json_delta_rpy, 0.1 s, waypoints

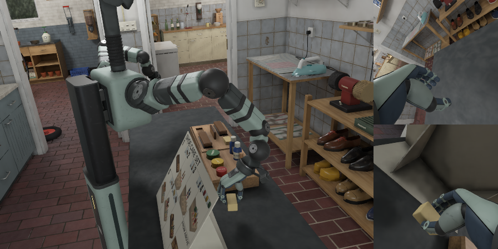R 180 -533 80, 0 0 -100, -85 52 0, 29, tips 13 15 105, 18 57 106, 3 57 105, -11 56 102. L 423 320 204, 0 0 -100, -97 -26 0, 41, tips 13 -13 105, 17 -66 105, 3 -66 106, -10 -66 102. Base. Camera -366 -1191 728, 48 79 -39, 84 -54 -8

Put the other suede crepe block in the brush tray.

{"right": {"position": {"x": 8.8, "y": 0.0, "z": 27.7}, "rotation": {"roll": -0.1, "pitch": 0.0, "yaw": -0.1}, "grip": 0.18, "thumb": {"thumb_x": 0.4, "thumb_y": 13.6, "thumb_z": -3.0}, "index": {"index_x": -0.3, "index_y": -7.7, "index_z": -2.0}, "middle": {"middle_x": 0.1, "middle_y": -2.7, "middle_z": -0.9}, "ring": {"ring_x": 0.6, "ring_y": -1.9, "ring_z": -0.2}}, "left": {"position": {"x": 0.3, "y": 1.2, "z": -0.5}, "rotation": {"roll": 0.1, "pitch": -0.1, "yaw": -0.6}, "grip": 0.51, "thumb": {"thumb_x": 0.2, "thumb_y": 0.6, "thumb_z": 0.0}, "index": {"index_x": -0.1, "index_y": 0.1, "index_z": -0.3}, "middle": {"middle_x": 0.0, "middle_y": -0.4, "middle_z": 0.0}, "ring": {"ring_x": 0.0, "ring_y": 0.5, "ring_z": 0.0}}, "base": {"forward": 0.0, "left": -0.1, "turn_left": 0.0}}
